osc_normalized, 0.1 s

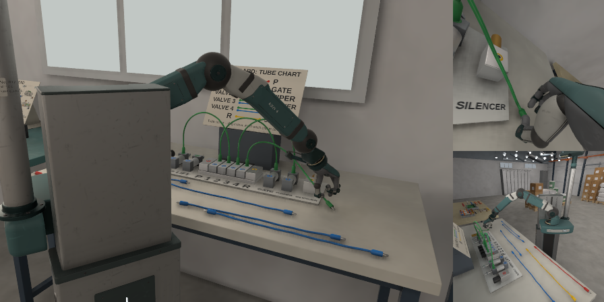R -102 -690 32, -11 1 -99, -10 -100 0, 9, tips 18 30 107, 18 65 108, 6 44 74. Base. Camera -801 168 502, 80 -52 -29, -54 -84 4

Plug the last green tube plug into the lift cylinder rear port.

[-0.001, 0.000, -0.006, 0.000, 0.000, 0.000, 0.81, 0.000, 0.000, 0.000, 0.000, 0.000, 0.000, 0.000, 0.000, 0.000, 0.000, 0.000, 0.000]
